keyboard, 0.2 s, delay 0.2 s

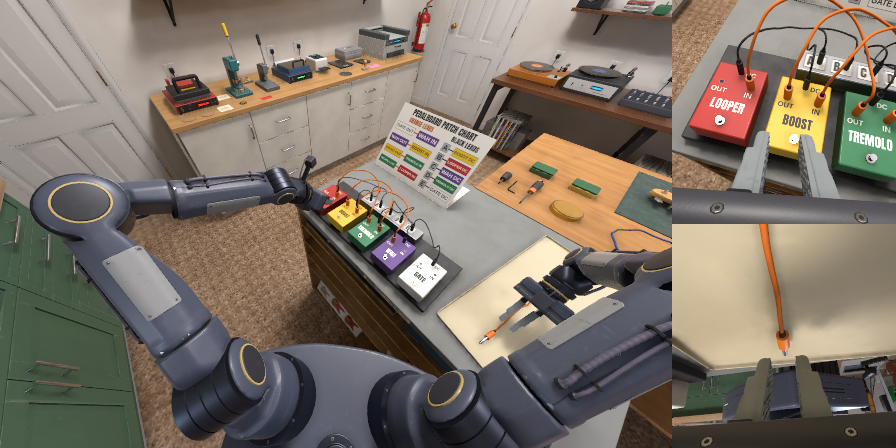R 463 627 185, -61 71 -36, 50 0 -86, 20. L -36 508 533, 45 71 55, 77 0 -63, 25. Base. Camera 687, 0 77 64, 100 0 0

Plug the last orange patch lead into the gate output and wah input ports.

R> a12 f12 s7
